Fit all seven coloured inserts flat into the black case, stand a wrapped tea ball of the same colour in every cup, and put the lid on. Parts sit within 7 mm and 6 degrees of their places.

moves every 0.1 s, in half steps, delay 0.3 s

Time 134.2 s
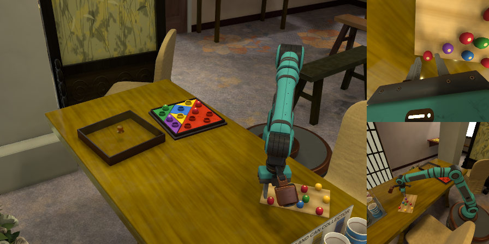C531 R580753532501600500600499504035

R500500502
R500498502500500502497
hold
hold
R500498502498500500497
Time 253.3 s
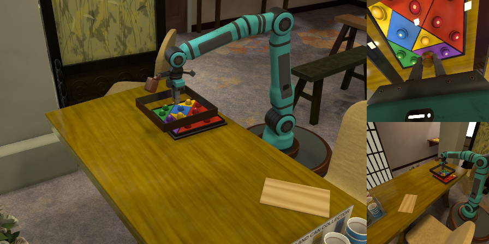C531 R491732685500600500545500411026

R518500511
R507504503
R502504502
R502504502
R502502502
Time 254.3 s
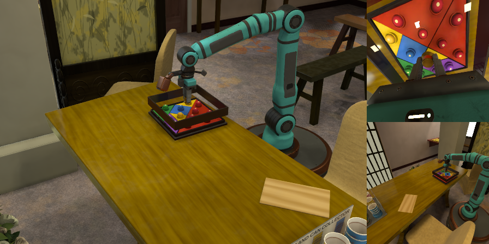C531 R503735692500600500542500409026

R502526500
R502528500
R502528500
R502526500
R504522501
R504514501
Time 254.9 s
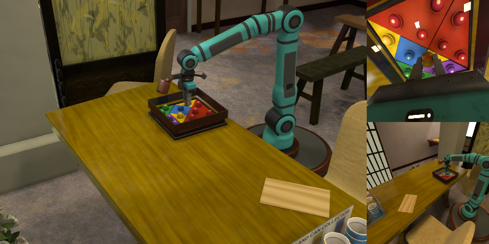C531 R503740692500600500541500409026

R502508500
R502504500
hold
R502504500500500500515
hold
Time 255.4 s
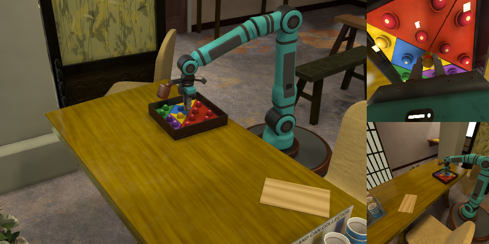C531 R503746692500600500541500409026

hold
hold
R502496502
R502488502
R502476502
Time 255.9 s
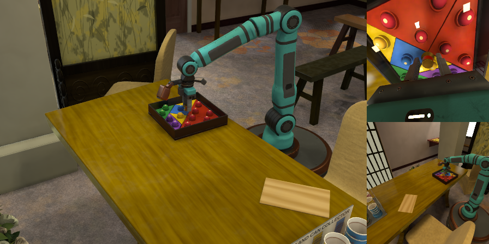C531 R503747692500600500541500409041

R502456500
R502438500
R502420500
R502410500
R502404500
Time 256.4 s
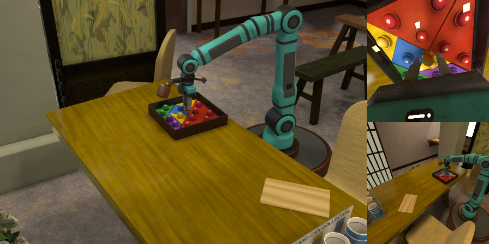C531 R503743692500600500541500409041

R502408500
R502424502
R502444502
R502468500
hold
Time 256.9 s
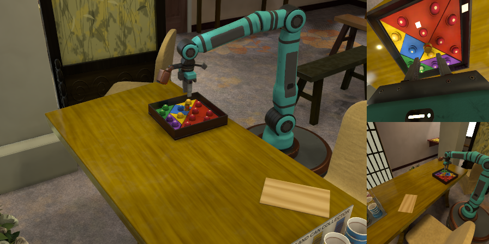C531 R503724692500600500541500409041

R502496500
hold
hold
hold
hold
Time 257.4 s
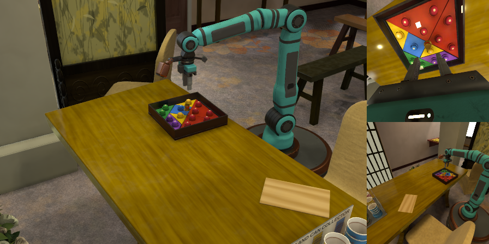C531 R503716692500600500541500409041

hold
hold
hold
hold
hold
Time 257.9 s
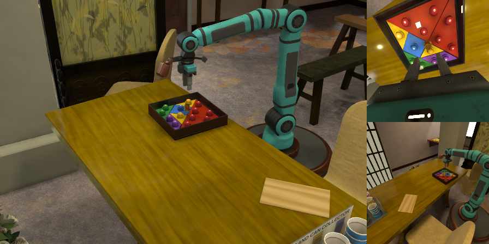C531 R503716692500600500541500409041

hold
hold
hold
hold
hold
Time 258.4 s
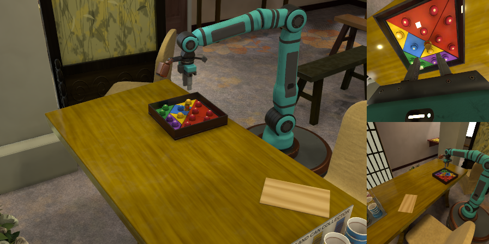C531 R503716692500600500541500409041

done
